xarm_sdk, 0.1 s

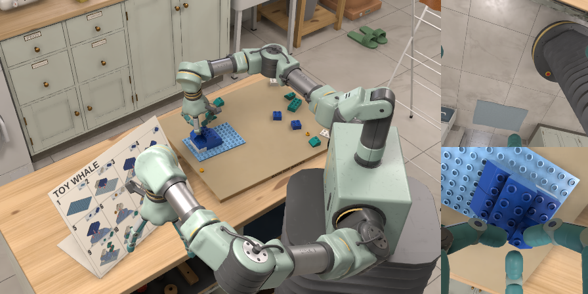R 510 -424 981, -10 -7 -99, 82 56 -12, 19, tips 0 -17 133, 16 9 133, -16 9 133. L 508 220 1199, 0 0 -100, 0 -100 0, 142, tips 0 82 147, 71 -41 147, -71 -41 147. Base. Camera 300 1015 2253, 7 -73 -68, -99 -10 1
right.set_servo_cartesian([510.4, -423.6, 980.9, -172.9, 0.0, 124.6])
right.set_gripper_position(117)
right.move_thumb(0.0, -16.9, 132.5)
right.move_index(15.9, 9.0, 132.6)
right.move_middle(-15.8, 8.7, 132.6)
left.set_servo_cartesian([507.6, 219.7, 1199.0, -180.0, 0.1, 0.0])
left.set_gripper_position(850)
left.move_thumb(0.0, 82.0, 146.6)
left.move_index(71.1, -41.1, 146.5)
left.move_middle(-71.1, -41.0, 146.5)
base.move(0.0, 0.0, 0.0)

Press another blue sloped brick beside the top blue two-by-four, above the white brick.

right.set_servo_cartesian([509.7, -423.6, 977.3, -172.9, -0.1, 126.1])
right.set_gripper_position(94)
right.move_thumb(0.0, -17.9, 132.5)
right.move_index(13.9, 8.1, 132.6)
right.move_middle(-12.8, 7.7, 132.6)
left.set_servo_cartesian([507.5, 219.5, 1199.0, -180.0, 0.2, 0.0])
